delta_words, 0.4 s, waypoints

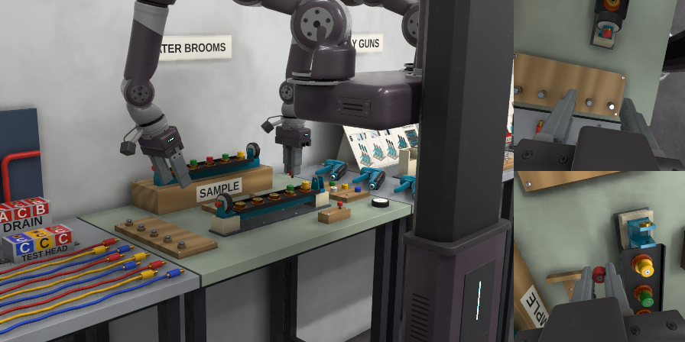R 102 398 1720, 0 100 2, 68 1 -73, 17. L -183 339 1367, 30 93 23, 69 -5 -72, 60. Base. Camera 1298, 0 23 97, 100 0 0

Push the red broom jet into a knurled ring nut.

R left 39 up 19 near 99 tipaway 0 close 17 L right 0 B500500500
